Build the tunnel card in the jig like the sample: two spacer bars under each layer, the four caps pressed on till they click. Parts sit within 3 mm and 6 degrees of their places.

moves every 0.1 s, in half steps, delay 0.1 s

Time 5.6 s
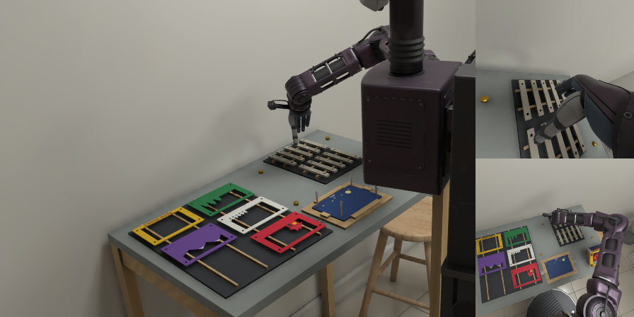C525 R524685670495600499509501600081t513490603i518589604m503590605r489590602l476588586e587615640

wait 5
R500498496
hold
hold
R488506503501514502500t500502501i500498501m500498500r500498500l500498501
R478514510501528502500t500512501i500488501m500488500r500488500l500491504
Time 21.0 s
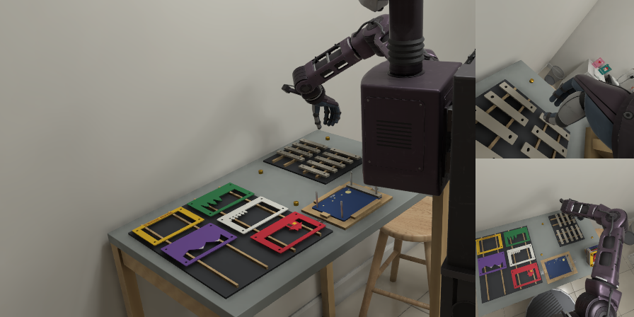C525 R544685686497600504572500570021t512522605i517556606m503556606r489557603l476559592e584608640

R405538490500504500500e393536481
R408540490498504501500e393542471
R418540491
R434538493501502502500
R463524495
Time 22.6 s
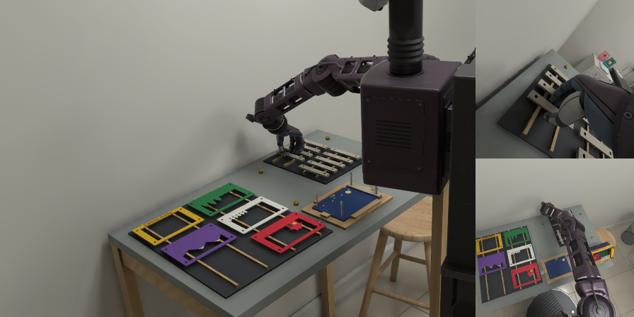C525 R518705684497600504575500566021t512522605i517556606m503556606r489557603l476559592e548629629

hold
Rm500501500
Rt500505500i501494500m500495500r500494499l501495500
hold
Rt500505500i500494500m500495500r500494500l500494500
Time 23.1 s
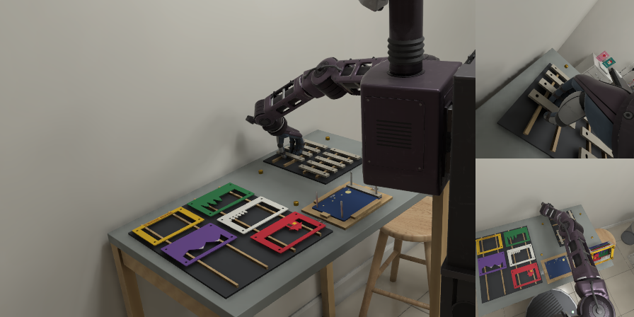C525 R518705684497600504575499566016t512524605i518553606m503553605r489554602l477556592e548629628

Rt501500500i500495500m500499500r500495500l500495500
Rt501505499i500497499r500494500l500494500
Rt501511497i500496498m500499499r500496500
R501496497t501513496i499496498m500498499r500499500l500497500
R503480491500492500500t500513496i499494498m500497499r500498499l500498500
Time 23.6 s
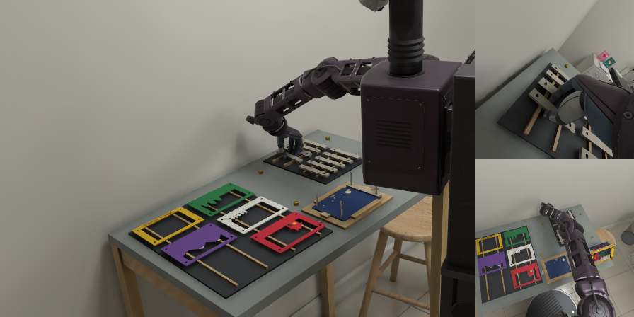C525 R518705684497600504575500566012t513526605i518551606m503550605r489548603l477548592e548629628

R506464484500484500500i499492498
R511466474500474500500t499511497r501497499
R514478462500466500500r501498499
R516486459498462501500
R513488458498462501500
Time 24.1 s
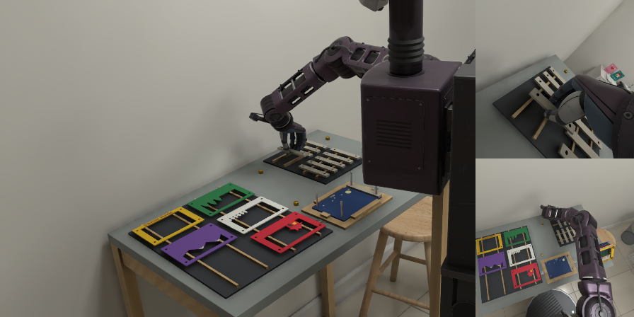C525 R520699678496600504560499580012t513526605i517551606m503550605r489548602l477547592e558618634

R513490461500462500500e554486517
R513492461500462500500e560498516
R512492464498464501500e555498512
R512492464498462501500e551498510
R511494462500462500500e552502507
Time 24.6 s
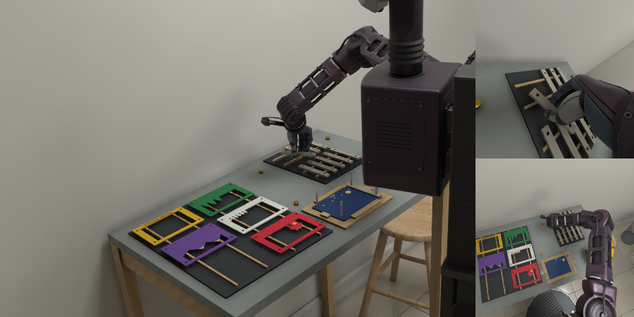C525 R523697669495600501529500596012t513526605i517551606m503550605r490548602l477547592e573614639

R512494464500462500500e549504506
R510494465500462500500
R512494466500464500500
R512494466500464500500t498511496r500499500
R512494466498462501500
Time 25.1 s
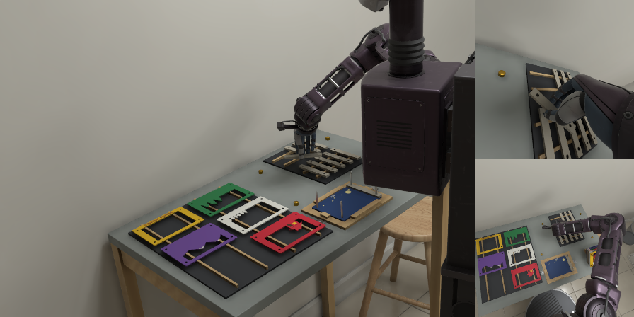C525 R526696660495600500495500600012t513526605i517551606m503550605r490548602l477547592e585614640

R512496466500462500500
R510496467500462500500
R510494467500462500500t499511497i500493498r500497499
R510494467500462500500
R511496469500462500500
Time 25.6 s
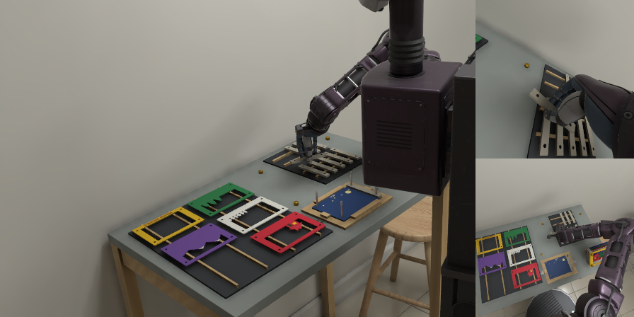C525 R529695651495600498460500592012t512526604i517550606m503550605r489549603l477547592e596614639

R511496469498462501500
R510496467498464501500
R510494467500464500500
R508496468500462500500
R508496468500462500500
